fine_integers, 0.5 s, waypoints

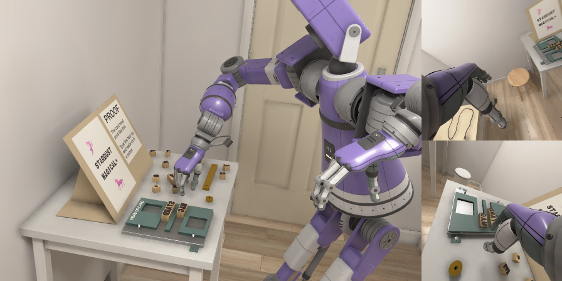R 399 -201 65, 0 -1 -100, 85 52 -1, 20, tips 15 22 125, 15 71 125, 6 43 74, -10 40 66. L 269 359 363, 0 0 -100, -98 17 0, 96, tips 15 12 123, 21 -106 124, 4 -106 125, -13 -107 122. Base. Camera 746 893 747, -32 -86 -40, -94 32 8
39852,-20105,6454,15363,27375,-138,1980,1495,2239,12450,1482,7135,12535,621,4303,7409,-1019,4031,6589,26875,35900,36285,-20173,24047,1,9600,1505,1201,12308,2106,-10570,12422,398,-10623,12529,-1253,-10689,12155,0,0,0

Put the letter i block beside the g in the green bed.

34673,-30349,6049,8549,30278,-71,2013,1505,2262,12453,1464,7096,12527,604,4319,7466,-1021,4025,6613,26882,35887,36293,-20171,24046,13,9600,1501,1197,12309,2111,-10564,12424,397,-10618,12530,-1256,-10692,12154,2,0,0
